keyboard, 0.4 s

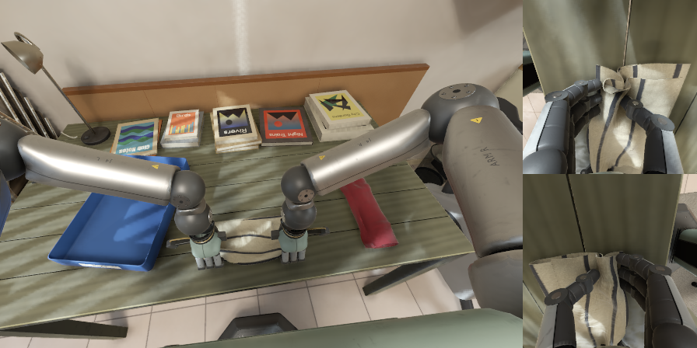R 85 646 232, 1 100 2, 12 2 -99, 25, tips 0 -24 144, 23 18 147, 0 19 146, -23 21 146. L -144 647 216, 0 100 1, -11 -1 99, 24, tips 0 23 145, 23 -21 146, 0 -19 146, -23 -21 146. Base. Camera 665, 0 78 63, 100 0 0

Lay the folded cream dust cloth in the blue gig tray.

R> a1 w4 x11 thumb 0 4 1 index 0 -6 0 middle 0 -5 1 ring 0 -4 1 L> d1 w4 x12 thumb 0 -3 0 index 0 5 0 middle 0 5 0 ring 0 4 0
